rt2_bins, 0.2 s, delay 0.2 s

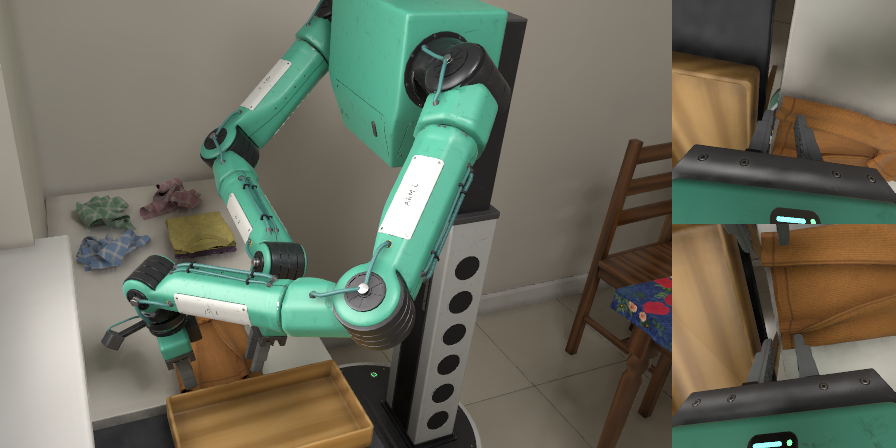R 420 223 830, 21 -1 -98, 0 -100 1, 26. L 542 223 827, -22 1 -98, 0 -100 -1, 27. Base. Camera 680 1107 1633, -36 -79 -49, -92 38 7

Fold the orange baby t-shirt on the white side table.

0 126 126 120 128 128 128 195 128 128 120 129 128 128 192 128 128 128
